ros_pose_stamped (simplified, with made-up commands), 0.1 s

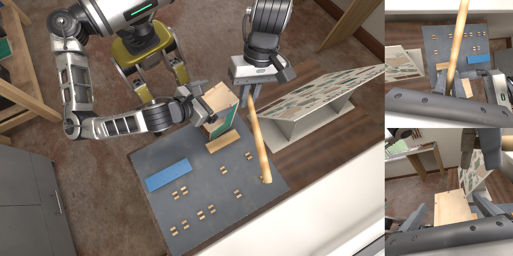R 464 37 277, -4 87 -48, 100 4 0, 106. L 549 70 341, 27 -24 -93, -43 -89 10, 12. Base. Camera 686 -160 806, -32 15 -94, 56 83 -6
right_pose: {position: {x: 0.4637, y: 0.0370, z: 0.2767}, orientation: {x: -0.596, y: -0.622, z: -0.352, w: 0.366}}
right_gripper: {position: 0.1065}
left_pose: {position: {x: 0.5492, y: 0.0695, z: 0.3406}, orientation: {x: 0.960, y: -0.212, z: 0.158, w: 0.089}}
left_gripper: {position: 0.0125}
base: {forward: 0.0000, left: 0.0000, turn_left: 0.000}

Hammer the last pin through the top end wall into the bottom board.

right_pose: {position: {x: 0.4637, y: 0.0385, z: 0.2647}, orientation: {x: -0.597, y: -0.621, z: -0.353, w: 0.366}}
left_pose: {position: {x: 0.5491, y: 0.0696, z: 0.3409}, orientation: {x: 0.960, y: -0.212, z: 0.158, w: 0.089}}
left_gripper: {position: 0.0000}
